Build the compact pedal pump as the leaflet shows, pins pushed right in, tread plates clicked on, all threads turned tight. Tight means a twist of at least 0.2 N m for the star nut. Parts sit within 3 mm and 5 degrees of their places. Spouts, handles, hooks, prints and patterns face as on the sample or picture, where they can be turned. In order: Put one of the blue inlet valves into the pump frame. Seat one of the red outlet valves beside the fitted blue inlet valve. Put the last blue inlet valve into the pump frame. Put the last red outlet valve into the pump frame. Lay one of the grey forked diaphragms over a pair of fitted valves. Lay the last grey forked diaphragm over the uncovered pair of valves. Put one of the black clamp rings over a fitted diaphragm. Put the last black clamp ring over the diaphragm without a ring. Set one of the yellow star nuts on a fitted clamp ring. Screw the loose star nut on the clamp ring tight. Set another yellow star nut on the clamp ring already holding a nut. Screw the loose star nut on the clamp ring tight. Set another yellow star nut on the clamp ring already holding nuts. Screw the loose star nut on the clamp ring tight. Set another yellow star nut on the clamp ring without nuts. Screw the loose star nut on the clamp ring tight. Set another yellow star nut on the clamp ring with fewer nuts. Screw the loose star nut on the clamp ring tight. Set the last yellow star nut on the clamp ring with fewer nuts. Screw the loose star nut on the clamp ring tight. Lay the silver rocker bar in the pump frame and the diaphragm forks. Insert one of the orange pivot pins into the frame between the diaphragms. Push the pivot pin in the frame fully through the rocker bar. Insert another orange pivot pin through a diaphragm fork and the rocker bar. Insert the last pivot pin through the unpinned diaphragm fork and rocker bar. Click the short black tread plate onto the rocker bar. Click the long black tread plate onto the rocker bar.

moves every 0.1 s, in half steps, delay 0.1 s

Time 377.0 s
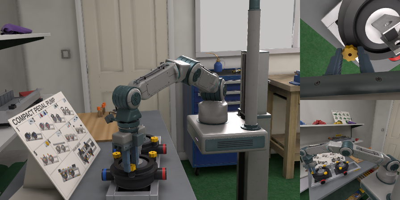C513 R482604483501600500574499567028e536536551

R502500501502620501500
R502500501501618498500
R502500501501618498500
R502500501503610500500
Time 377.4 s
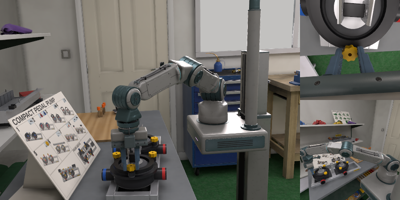C513 R482604483501600500599499489028e538537550

R502500501503572500500
R503500500500530500500
hold
hold
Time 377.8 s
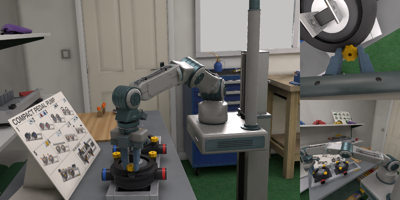C513 R482604483501600501591500457028e539537550

R502500501500498500510
R502500501501498498505
hold
R499500502500500500500
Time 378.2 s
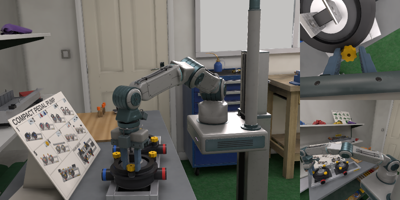C513 R482604483501600501591499458033e538538549

R500500500500492500500
R500498500500454500500
R500498500498410499500
R500498500498386499500
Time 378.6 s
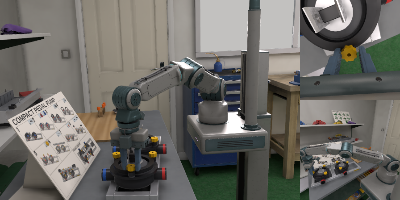C513 R482604483501600501599499488033e538537550

R499498502498382499500e498498503
R499500502500382500500
R500502500500382500500
R500500500498380499500
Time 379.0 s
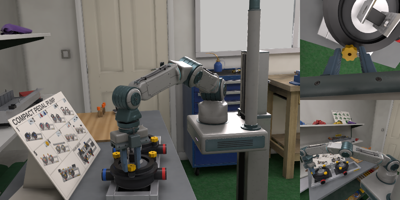C513 R482604483501600501575499566033e537537551

R499498502498380499500
R499498502500382500500
R500498500500382500500
R500500500500382500500
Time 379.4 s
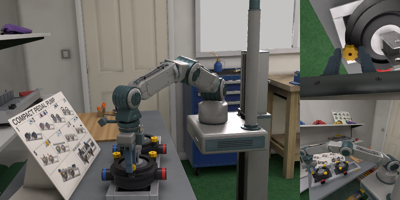C513 R482604483501600501501499600033e534536552

R500500500498382499500
R499498502498382499500
R499498502500380500500
R500500500500380500500
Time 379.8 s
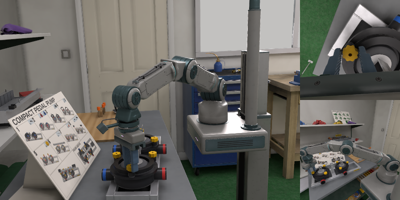C513 R482604483501600501426500567033e532535554

R500500500500382500500
R499500502500382500500
R500500503500382500500
R502500501500382500500
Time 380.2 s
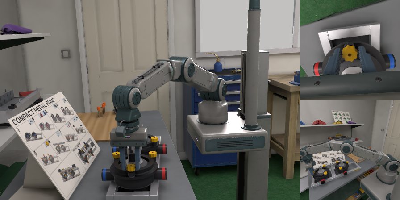C513 R482604483500600501401501489033e530534556

R500500500500382500500
R499498502500382500500
R499500502501382498500
R500500500501380498500
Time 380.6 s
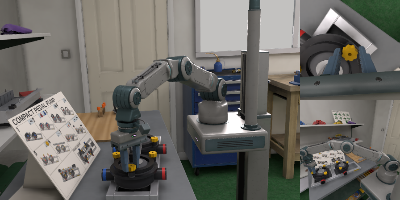C513 R482604483501600501442501419033e527535557

R500500500498380499500
R500498500498382499500
R499498502498382499500
R500500500500382500500
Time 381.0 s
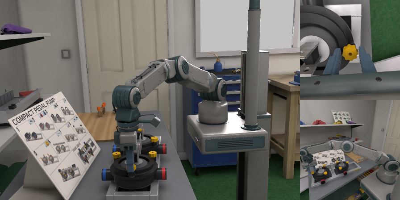C513 R482604483501600501522501402033e524536559

R500500500500390500500
R500498503500428500500
R499500502500470500467
hold
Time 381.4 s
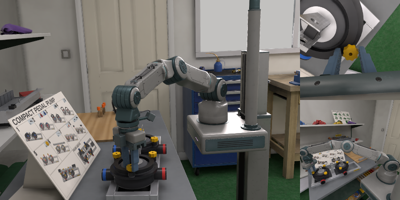C513 R482604483501600501569500427028e523536560

hold
hold
R500500500500508500500
R500500500500548500500
R500500500500590500500
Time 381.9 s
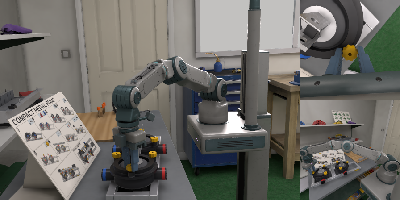C513 R482604483501600501565500424028e523536559

R500500500500614500500
R500500500502618501500
R500500500502618501500
R500500500502618501500
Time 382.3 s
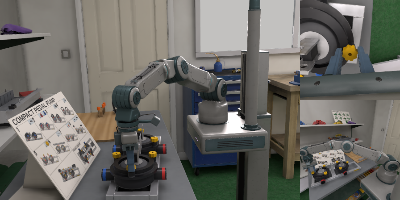C513 R482604483501600501492501400028e525535558

R500500500502618501500
R500500500502620501500
R500500500502620501500e518500489
R500500500502618501500
